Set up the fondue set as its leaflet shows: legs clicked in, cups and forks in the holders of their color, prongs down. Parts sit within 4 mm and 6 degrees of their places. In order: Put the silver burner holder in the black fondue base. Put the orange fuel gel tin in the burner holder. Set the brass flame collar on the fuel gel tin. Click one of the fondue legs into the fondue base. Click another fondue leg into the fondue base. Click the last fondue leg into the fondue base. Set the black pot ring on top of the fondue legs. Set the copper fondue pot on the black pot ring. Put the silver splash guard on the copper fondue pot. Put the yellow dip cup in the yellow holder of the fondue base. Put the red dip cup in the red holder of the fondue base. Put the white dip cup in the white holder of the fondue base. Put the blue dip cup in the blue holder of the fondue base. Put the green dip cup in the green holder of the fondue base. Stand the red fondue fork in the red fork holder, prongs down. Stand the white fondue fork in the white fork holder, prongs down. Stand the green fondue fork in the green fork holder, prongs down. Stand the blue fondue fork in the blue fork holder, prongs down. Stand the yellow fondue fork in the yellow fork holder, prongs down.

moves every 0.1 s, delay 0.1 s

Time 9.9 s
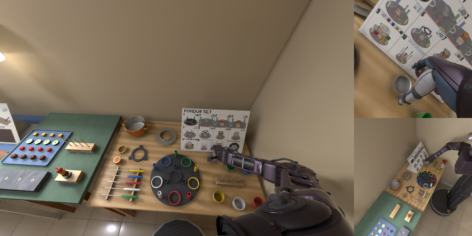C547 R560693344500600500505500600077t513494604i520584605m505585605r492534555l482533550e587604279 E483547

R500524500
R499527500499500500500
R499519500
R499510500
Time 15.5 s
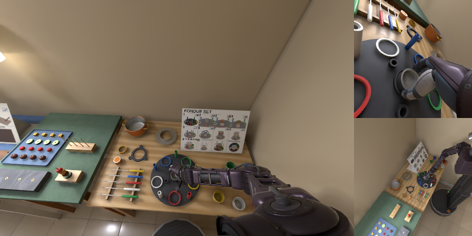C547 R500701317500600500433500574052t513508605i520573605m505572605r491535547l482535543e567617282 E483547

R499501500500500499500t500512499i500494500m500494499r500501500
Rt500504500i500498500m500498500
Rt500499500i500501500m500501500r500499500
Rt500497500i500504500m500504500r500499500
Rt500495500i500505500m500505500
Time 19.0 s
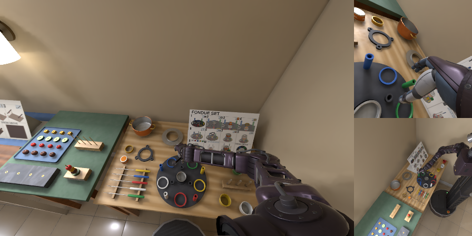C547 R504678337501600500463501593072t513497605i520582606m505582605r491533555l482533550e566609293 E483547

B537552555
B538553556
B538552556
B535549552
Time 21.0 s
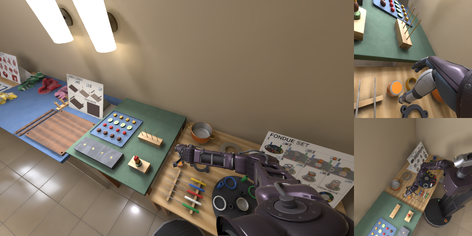C547 R506682337501600499463501593070t513498605i520581606m505581605r491533555l482533550e571610289 E483547

R502520499t500497499i500500499m501500500r500500501l500500501
R501514499t500510500i500497500m500494499r500500499l500500499
R500507499t500494499i500502499m500503500r500500501l500500501
hold
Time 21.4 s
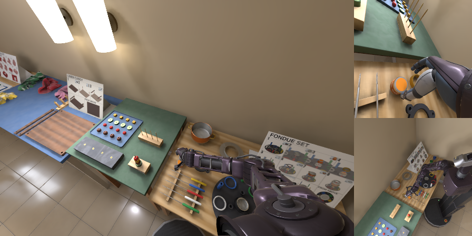C547 R507689337500600500463500593059t513505605i520577606m505577605r492534555l482533550e568613287 E483547

Rm500504500
hold
hold
R499513499500501500500
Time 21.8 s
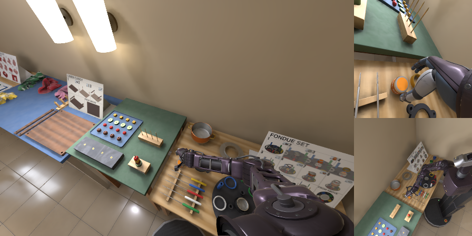C547 R507690336500600500463500593066t513500605i520579605m505579605r492534556l482533550e568613287 E483547

R498525499
R498528498500501500500
R498520499
R499511499
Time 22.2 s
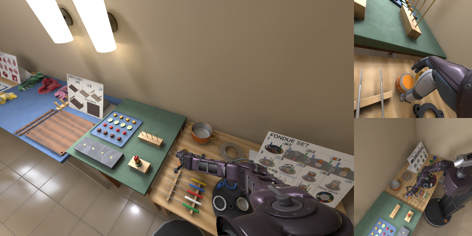C547 R507698336500600500464500593066t513500605i520579605m505579605r492534556l482533550e564616285 E483547

hold
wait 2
Rt500505500i500494500m500495500
hold
Rm500495500
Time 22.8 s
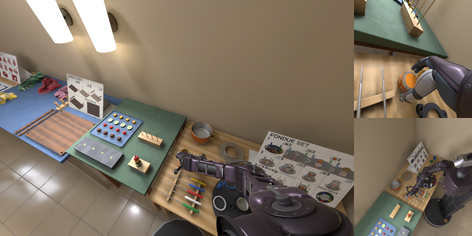C547 R507701336500600500464500593064t513501605i520578605m505578605r492534556l482533550e562618284 E483547

Rt500505500i500495500m500495500
Rt500505500i500495500m500495500
Ri500495500m500495500
Rt500504500i500495500m500495500
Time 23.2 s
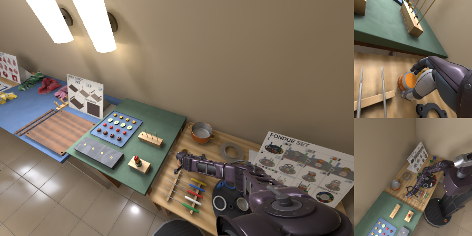C547 R507701336500600500464500593051t513507605i520570605m505571605r492534556l482533550e562618284 E483547

Rt500504500i500495500m500495500
Rt500504500i500495500m500495500
Rt500504500i500498500m500495500
Rt500501500m500499500
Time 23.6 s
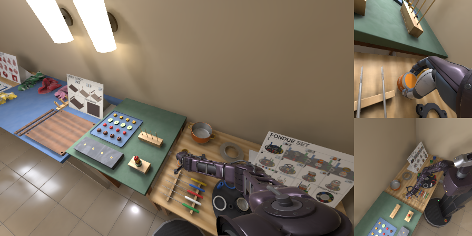C547 R507701336500600500464500593042t513510605i520565605m505566605r492534556l482533550e562618284 E483547

Rt500507499i500497499m500498499r500500499l500500499
Rt500513498i500494499m500496498r500500497l501500498
Rt501516497i500493499m500494498
R500497499t501515498m500493499l501500498
R501485496t501515498i499491499m500492499r500500498l501500498
R505471492r500500498e525487503
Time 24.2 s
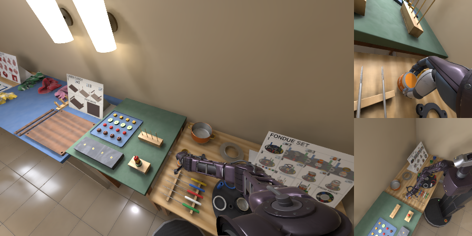C547 R507700336500600500464500593040t513513604i520565605m505565605r492534553l482533548e562618284 E483547

R513464480r500500498l500500498e537483498
R521466468e543482490
R528473457t501516498i499492499r500500498l500500498e545483481
R531480453e542483477
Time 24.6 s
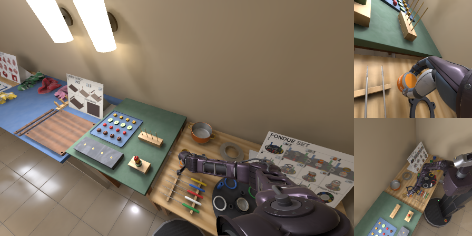C547 R512689329500600500464500593039t513512604i520564605m505564605r492533551l482533546e575612283 E483547

R534487451e540482474
R535491451r500501498l500501498e538480474
R539493453e535477475
R541494456
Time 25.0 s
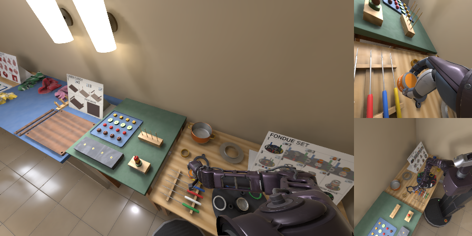C547 R522683314500600500464500593039t513512605i520564605m505564605r492533550l482533545e590605273 E483547

R545495460
R548497465t502516498m500492498r500501499l500501499
R551498469
R553499473
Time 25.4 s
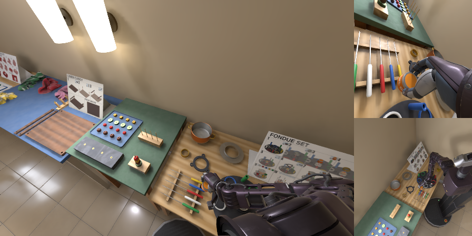C547 R542680296500600500464500593039t513512605i520564605m505564605r492534548l482534543e602594265 E483547

R555500477
R557501481t501516497r499501499
R556504484
R555507485
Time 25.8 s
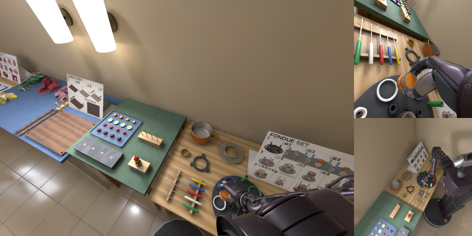C547 R563680286500600500464500593039t514512605i520564605m505564605r492535547l482535542e609581261 E483547

R547511487
R539514489
R524516493
R512515496
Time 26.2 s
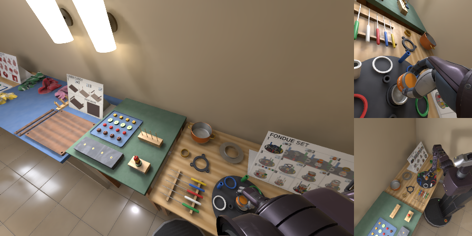C547 R580683281500600500464500593039t514512605i520564605m505564605r491536547l482535542e610577260 E483547

R503509499
hold
hold
hold
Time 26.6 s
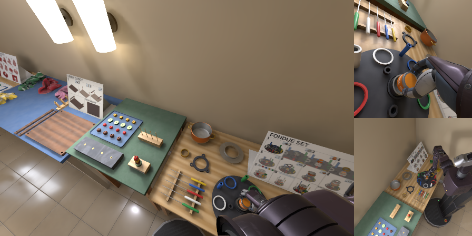C547 R585688280500600500464500593039t514512605i520564605m505564605r491536547l482535542e610580258 E483547

hold
hold
R498499502
hold
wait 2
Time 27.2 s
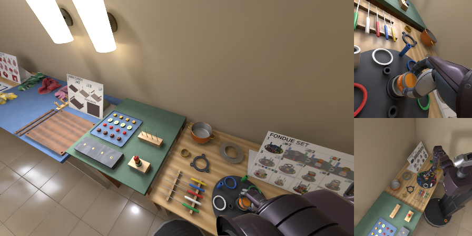C547 R585688280500600500464500593039t514512605i520564605m505564605r491536547l482535542e610580258 E483547

R498507501501500498500e497507501
R498513501501500497500
R498516500
R499514500
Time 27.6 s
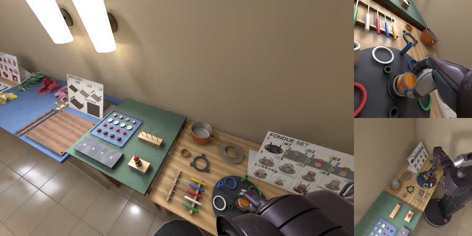C547 R585692281502600501464500593039t514512605i520564605m505564605r491536547l482535542e609583258 E483547

R499512500
R499510500
R499506500t500516498
hold
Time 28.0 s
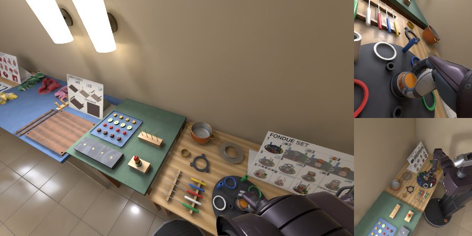C547 R585696280502600501464500593039t514512605i520564605m505564605r491536547l482535542e607587256 E483547

hold
hold
Rt500508499i499496499m500496499
Rt501500500i500500501m500499500
Rt500498500i500502500m500502500
